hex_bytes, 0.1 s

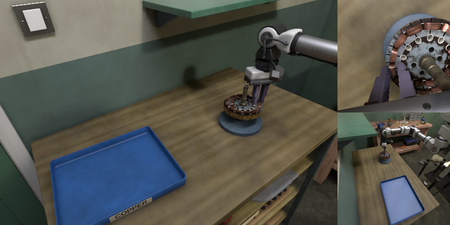R 299 427 659, -1 100 -1, -99 -1 -16, 15. Base. Camera 522, -3 58 81, 100 5 0

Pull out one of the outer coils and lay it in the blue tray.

8007F47FF8077F7805FFF800800800
